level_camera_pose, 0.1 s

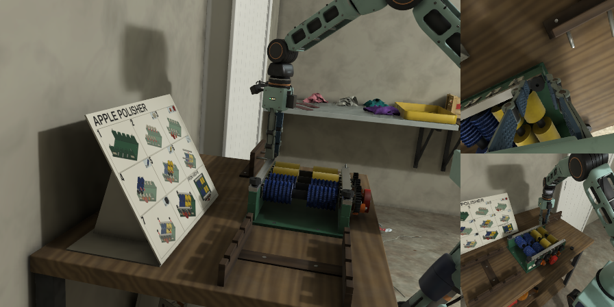R 143 285 1270, -1 100 0, 41 0 91, 36. Base. Camera 400, 2 23 97, 100 -7 0
R536571568499600500541500591036 B500500500

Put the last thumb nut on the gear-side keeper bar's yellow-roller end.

R537565568499600500533500594036
